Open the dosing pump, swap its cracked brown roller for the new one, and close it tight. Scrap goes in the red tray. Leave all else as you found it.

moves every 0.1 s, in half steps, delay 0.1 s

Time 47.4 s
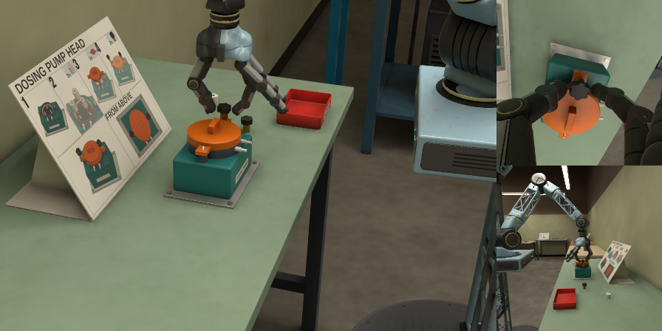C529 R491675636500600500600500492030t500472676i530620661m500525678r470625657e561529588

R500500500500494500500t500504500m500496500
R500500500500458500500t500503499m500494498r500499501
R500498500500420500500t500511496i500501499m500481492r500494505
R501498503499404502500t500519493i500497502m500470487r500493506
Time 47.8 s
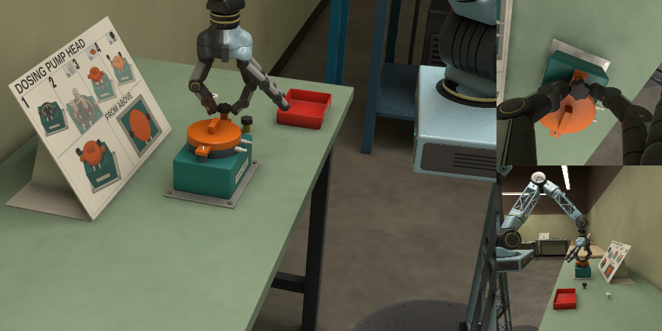C529 R491675636500600500597499523025t500474675i530620662m500522678r470623658e562527592

R499498502497404501500t500518493i500494505m500472488r500493506
R500498500498406499500t500517494i500494505r500492506
R500498500500406500500t500516494i500496503m500475489r500492506
R500498500500404500500i500496502m500476490r500492506
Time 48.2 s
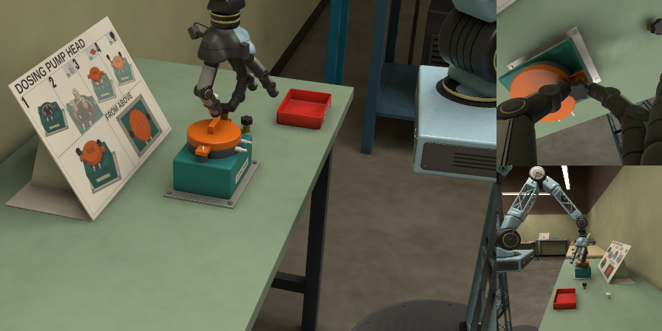C529 R491675637500600500556500583022t500475675i530611668m500521677r470614666e564523603

R500498500500404500500t500515495i500497502r500492505
R500498500498406499500i500498501m500477491r500492505
R500498500498406499500i500495503r500493504
R500498500498406499500t500514495i500496503r500493504
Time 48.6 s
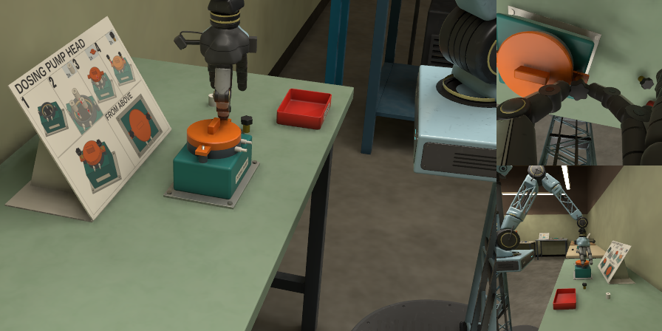C529 R491675637500600500487500599023t500475675i530607670m500521677r470605672e564521611

R501498498497408501500i500495503m500478491
R501500498497410501500t500513495i500498501r500496502
R501500498500410500500i500501499m500478492r500497501
R501500498500408500500i500500499e504498520
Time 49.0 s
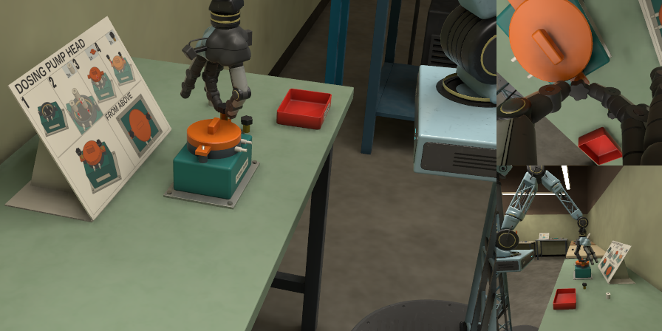C529 R490675637500600500426500567023t500476675i530603673m500521677r470599675e565520618

R503500499498408499500i500498501m500479492r500497501
R503500499498410499500i500496502r500497501
R501500498498410499500t500512496i500495503r500497501
R503500499500410500500
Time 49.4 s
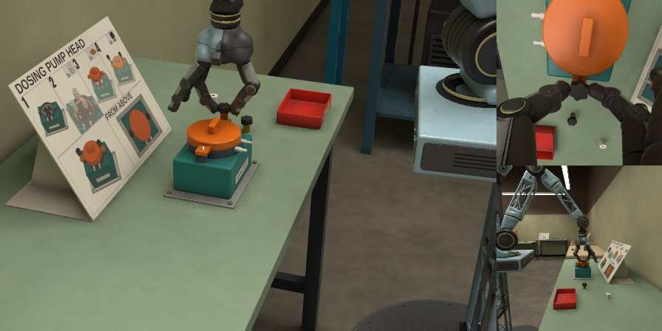C529 R490675637500600500400500503023t500476675i530601674m500521678r470595676e566519624

R503500499500410500500
R503500499499410497500
R502500501499410497500m500480492
R503500499500432500500t500506498m500490497
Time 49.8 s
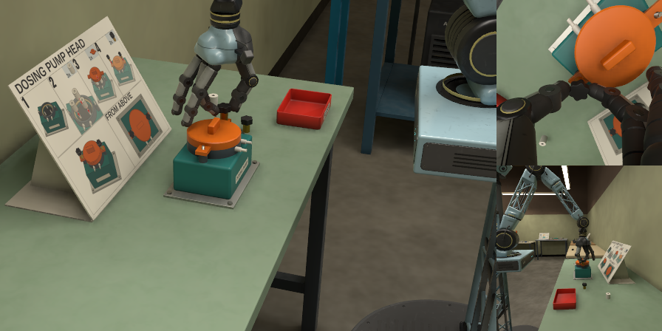C529 R490675637500600500422500438023t500476675i530598676m500521678r470594676e567519630

R503500499500470500500t500499500m500500501
Rm500501500
hold
Rt500499500m500501500
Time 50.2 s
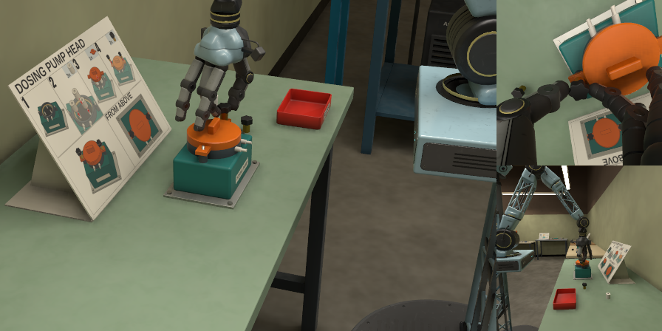C529 R490675636500600500431500428027t500474675i530598676m500523678r470594676e567519631

Rm500501500
Rt500496500m500503500
Rm500504500
Rt500498500
R500500500500502500500t500499500i500512493r500514493
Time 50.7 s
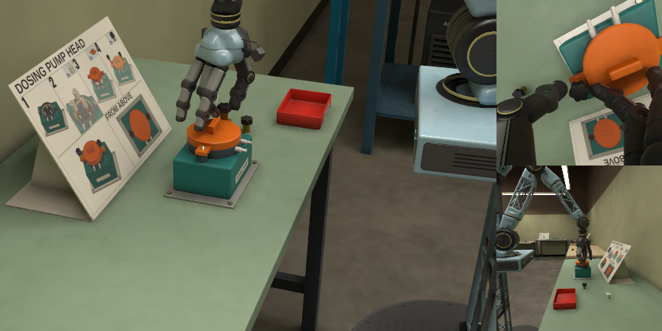C529 R491675636500600500430500428034t500471675i530598676m500527678r470594676e567519631

R500500500500532500500t500499500i500519488r500520489
R500498500500568500500i500519487m500501500r500520488
R498498499500586500500i500515489r500516489
R500500500500592500500i500509492r500511491
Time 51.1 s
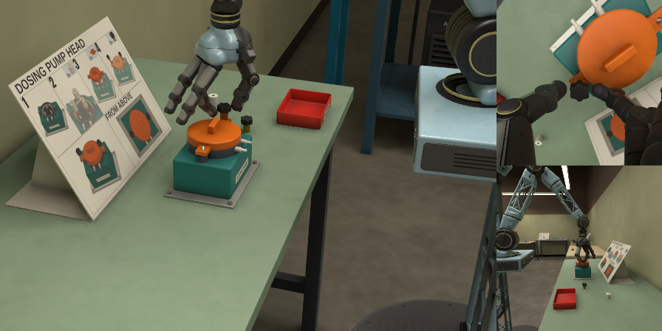C529 R491674636500600500407500464036t500470675i530618663m500528678r470616664e567519628

R500500500500592500500i500506495r500508494
R500500500502590501500e496502467
R500500500503590499500i500502498
R500500500500590500500r500501499
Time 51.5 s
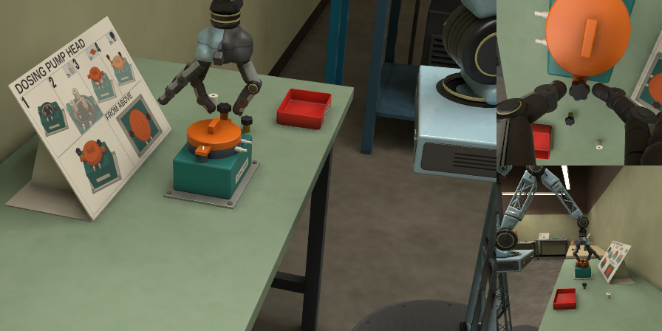C529 R491675636500600500406500533036t500470675i530624658m500529678r470624657e566519621

R500500500500592500500
R502500501500592500500
R500500500502590501500
R500500500502590501500
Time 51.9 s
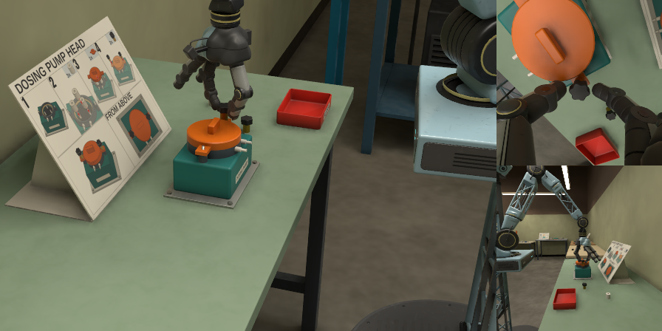C529 R491675637500600500449500586036t500470675i530624657m500529678r470625657e565520615

R501500498500590500500
R500500500500590500500
R500500500501592498500
R500500500501592498500e493512456
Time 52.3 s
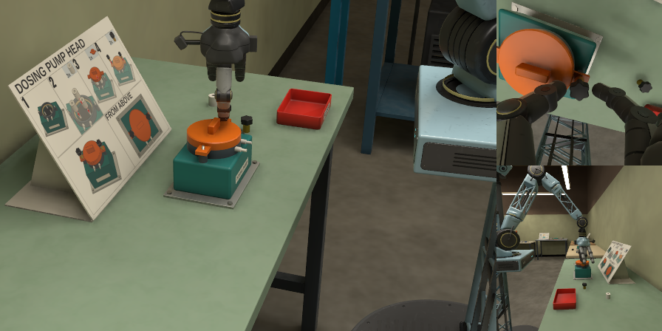C529 R491675636500600500518500598036t500470675i530624657m500529678r470625657e564521609

R498500499502594501500
R500500500502594501500
R500500500500594500500
R500500500500594500500
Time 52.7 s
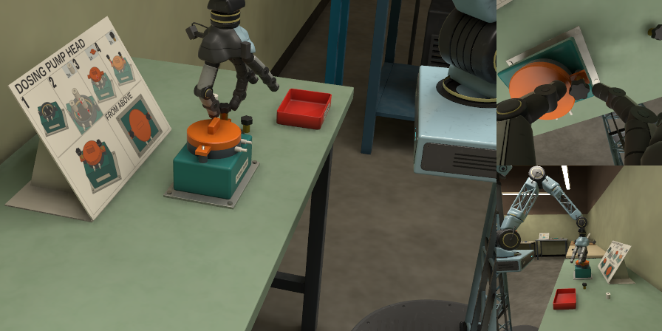C529 R491675636500600500579500562036t500470675i530624657m500529678r470625657e563524599

R500500500502594501500
R500500500502596501500t500503501m500496500
R500500500500598500500t500504501m500495500
R500500500500582500500t500504500m500495500
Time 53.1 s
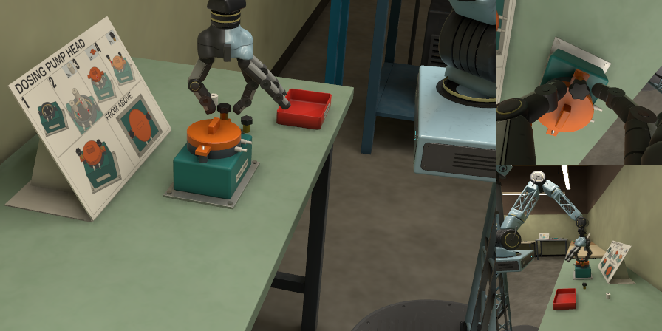C529 R491674636500600500600500492032t500471676i530624657m500526678r470625657e562528589

R499500502500542500500t500505500m500495500
R499500502501494498500t500506498i500499501m500492497r500498501
R501500503501446498500t500513496i500495504m500481493r500493506
R502500501500412500500t500517493i500493506m500473488r500493506
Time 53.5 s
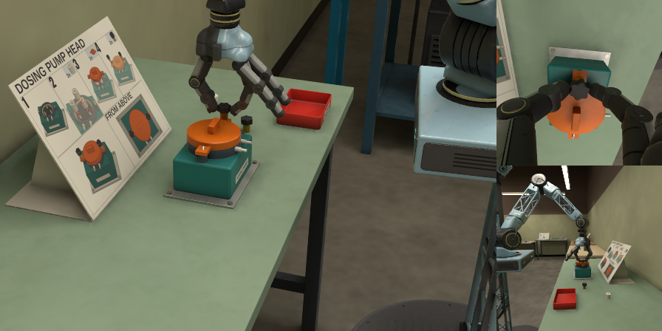C529 R491675636500600500600500491024t500475676i530623658m500522678r470622659e561529588

R499498502499402502500t500515495i500492506m500477491r500492506
R499498502500404500500i500492506m500479492r500492506
R500498500500404500500t500513495i500492506r500492506
R500498500498404499500t500513496i500492505m500480493r500492505
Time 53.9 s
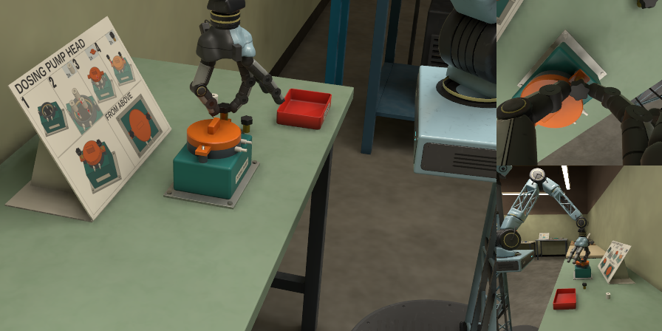C529 R491675636500600501579500561023t500476675i530613666m500522678r470613666e563524599

R499498502498406499500t500512496i500492505m500481493r500492505
R500498500500406500500i500492505r500492505
R500498500499406502500t500511496i500492505m500482493r500492505
R500500500498406499500i500492504m500483494r500492504
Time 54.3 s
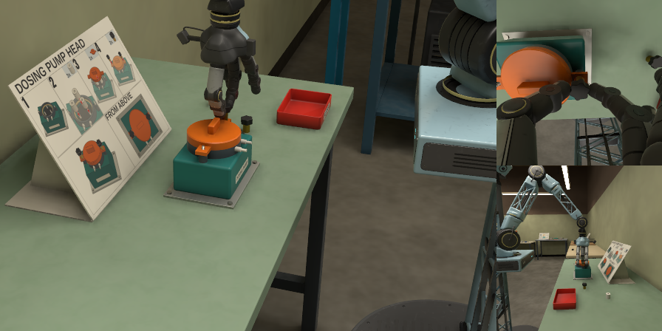C529 R491675636500600500518500598023t500476675i530604672m500522678r470603672e565522608

R500500500498406499500i500491504r500494503
R500500500498406499500i500493503r500495502e502494528
R500500500498408499500r500496502
R498500499500408500500m500484494
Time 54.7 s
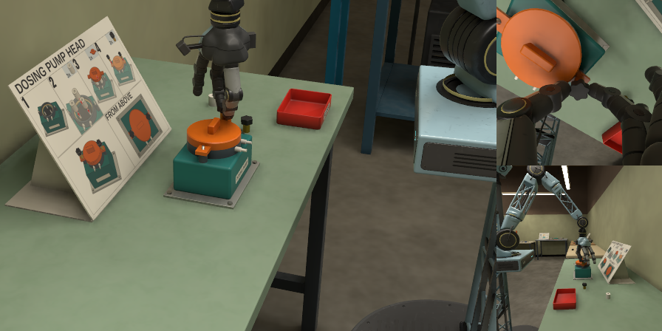C529 R491675637500600500449500586023t500476675i530595676m500522678r470596676e565520615

R500500500499408502500
R501500498498410499500
R501500498498410499500
R500500500498410499500
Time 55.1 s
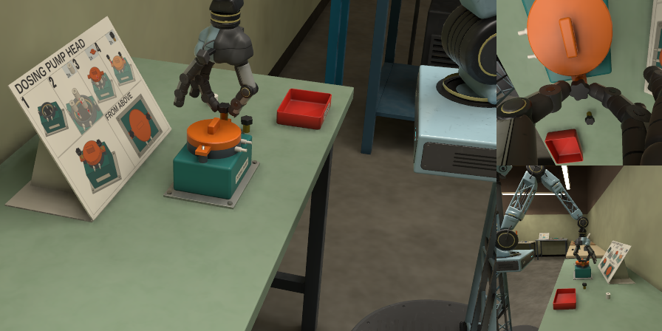C529 R491675637500600500405500532023t500476675i530595676m500522678r470594677e566519622

R501500498498410499500m500482494
R501500498500408500500
R501500498500408500500
R501500498498410499500
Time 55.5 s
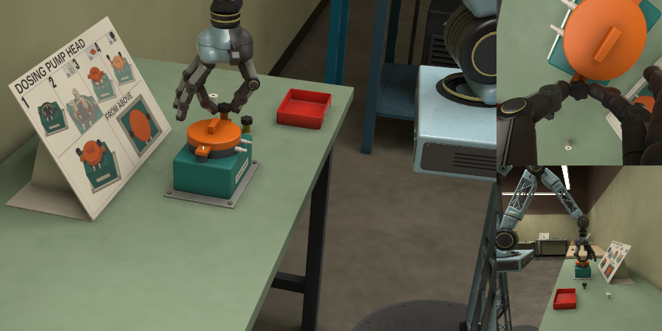C529 R490674637500600500407500463023t500476675i530595676m500522678r470594677e567519627

R501500498498414499500t500509497m500486495
R503500499500444500500t500504499m500495499
R503500499500480500500t500500499m500501500
Rt500499500
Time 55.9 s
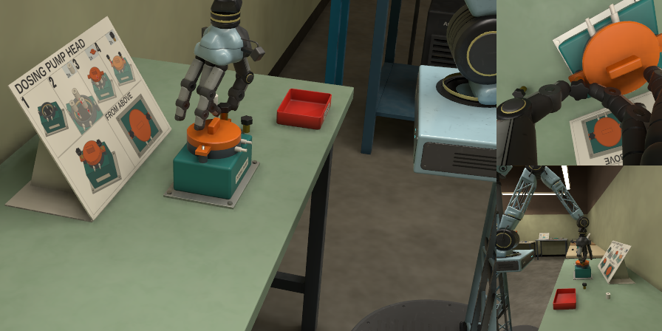C529 R490674637499600500431500428025t500475676i530595676m500522678r470594677e567519631

Rm500501500
Rt500499500m500501500
Rt500498500i500502499m500503500r500502499
Rt500495500m500505500
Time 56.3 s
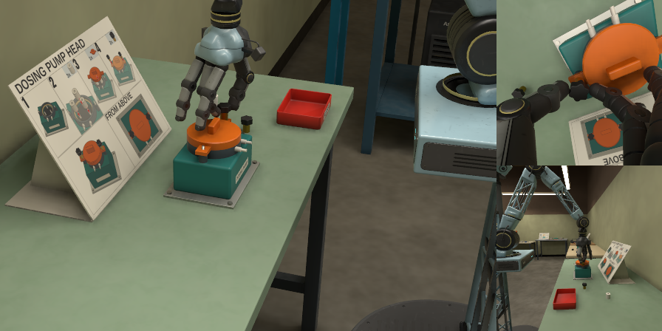C529 R491674636500600500430500428028t500473676i530595676m500524678r470595676e567519631

Rt500496500i500504498r500504498
Ri500516492r500515492
R500500500500506500500i500520489r500519489
R500500500501538498500i500516490r500518488
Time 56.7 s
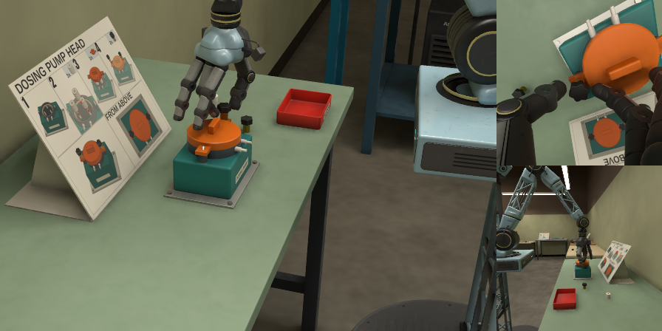C529 R491674636500600500429500430036t500469676i530609669m500529678r470608670e567519631

R500500500501572498500i500514490r500515489e497502472
R498500499500588500500i500510492r500511492
R500498500502592501500
R499498502502592501500i500502498r500503498
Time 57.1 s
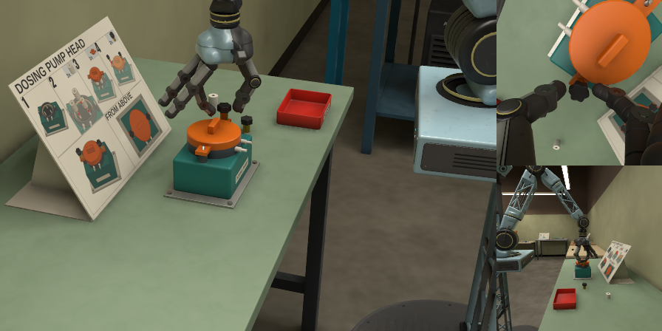C529 R491674637500600500401500484036t500469676i530622659m500529678r470623658e566519625

R500500500500590500500i500503497
R501500498500590500500
R500500500502590501500i500504496
R500500500502590501500
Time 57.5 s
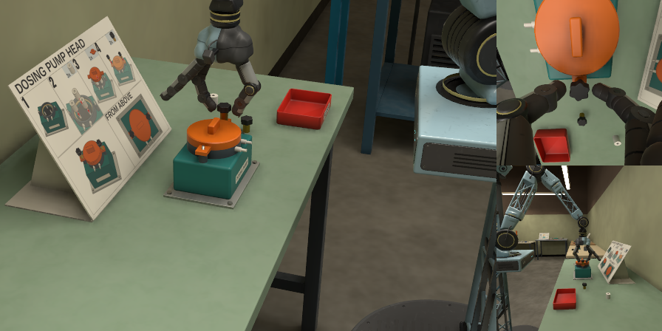C529 R490674637500600500414500552036t500469676i530622660m500529678r470624657e566520620

R500500500500590500500
R500500500500590500500i500504496
R500500500500590500500i500503497
R501500498500592500500
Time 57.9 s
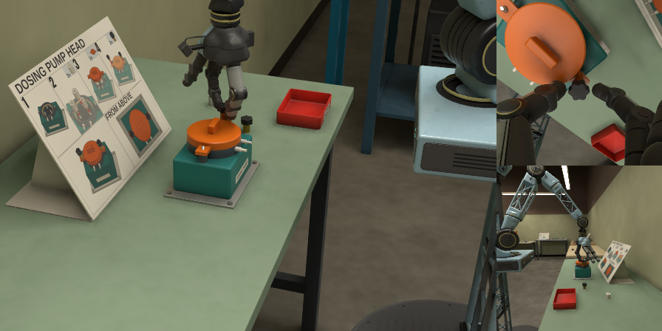C529 R490674636500600500468500595036t500469676i530622660m500529678r470624657e565520614

R500500500500592500500
R500500500501594498500
R500500500503594499500i500503497e493510456
R500500500502594501500
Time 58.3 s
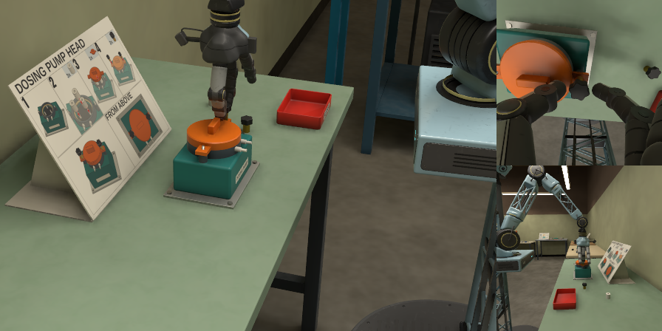C529 R490674637500600500539500592036t500469676i530621660m500529678r470624657e564522606

R500500500500594500500
R500500500500594500500i500503497
R498500499502594501500
R501500498502594501500t500501500i500505495m500499500e492520447
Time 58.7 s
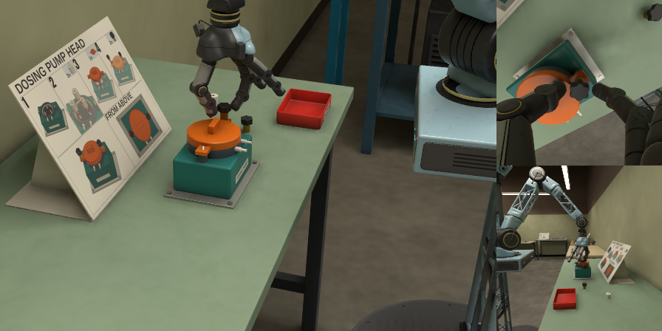C529 R490674636500600500590500543036t500469676i530619662m500529678r470624657e563525597

R500500500500596500500t500504500m500496500
R499500502500596500500m500495500
R501500503501570498500t500504500m500495500
R500500500501530498500t500504500m500495500
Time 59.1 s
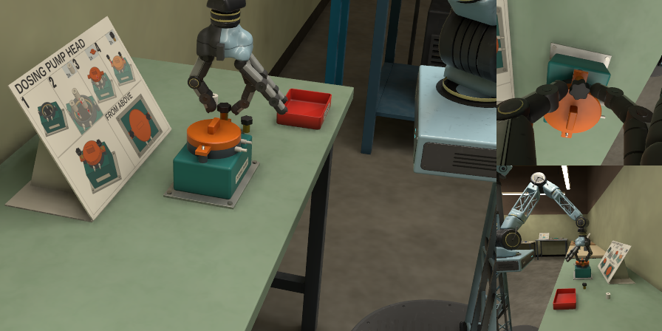C529 R491674636500600500598500478029t500473676i530619662m500524678r470624657e561529586

R500500500500480500500i500505495m500496499
R501500503500432500500t500511496i500502498m500482493r500495504
R501500503500408500500t500519493i500498501m500470487r500493506
R500500500500402500500i500495504m500472488r500492506
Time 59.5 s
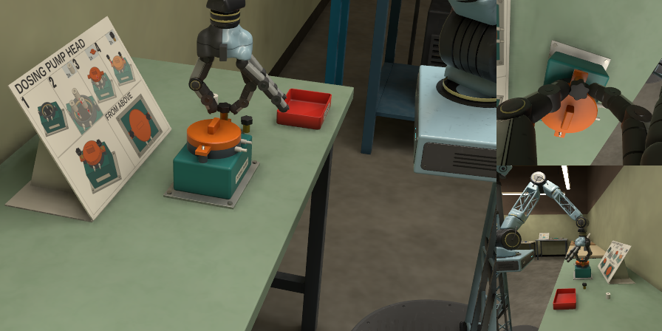C529 R491675636500600500599500517023t500475675i530617664m500521677r470621660e562527592

R500498500500404500500i500495504m500474489r500492506
R500498500498406499500t500516494i500496503m500475490r500492506
R500498500498406499500t500515495i500497502m500477491r500492505
R500498500499404502500t500514495m500478491r500492505
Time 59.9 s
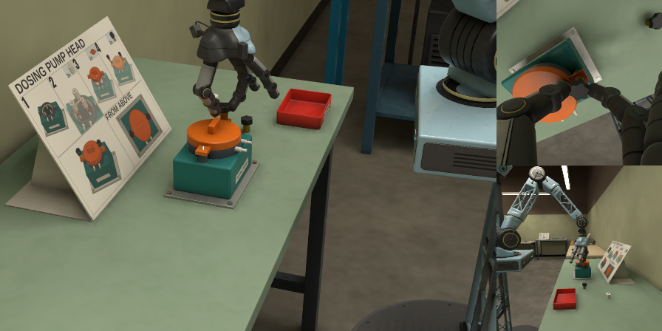C529 R491674636501600500562499579022t500476675i530610669m500521677r470611667e564523603

R500498500499406502500t500513495i500498501m500479492r500492505
R500500500498406499500i500498501r500492505
R498500499498406499500t500513496i500497502m500480493r500492505
R500500500498406499500t500512496i500496502r500491504
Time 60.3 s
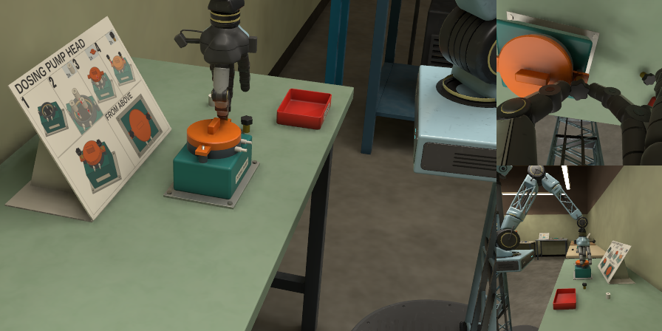C529 R491674636500600500493500600023t500476675i530607671m500521677r470602673e565521611

R500500500498408499500
R500500500498410499500m500481493r500496502
R501500498497410501500i500496502e503496522
R501500498500408500500t500511496i500495502
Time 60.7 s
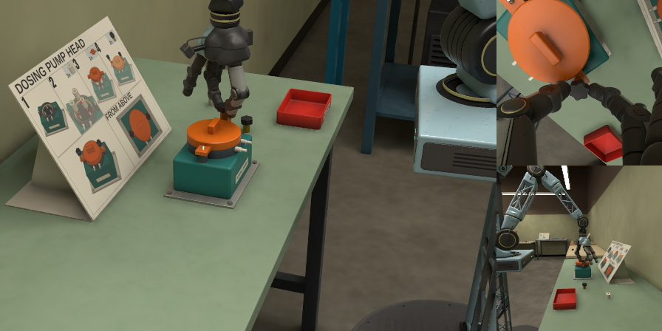C529 R491674637500600500430500572023t500476675i530603673m500522678r470595676e566520617

R501500498500408500500i500495502m500482493
R501500498498410499500i500496502r500499500
R501500498498410499500i500496502
R501500498498410499500
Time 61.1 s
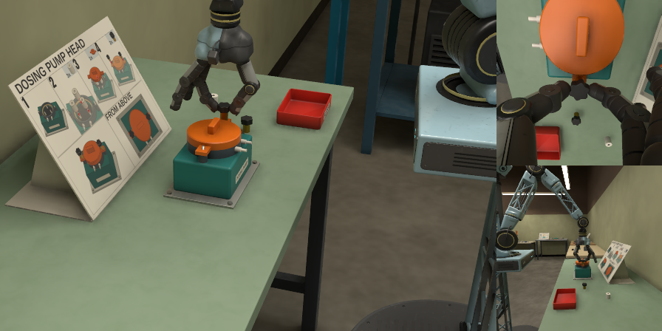C529 R490674637500600500400500510023t500476675i530597675m500522677r470594676e566519623

R501500498498410499500
R501500498500410500500
R501500498500410500500
R503500499498420499500t500508498m500488496
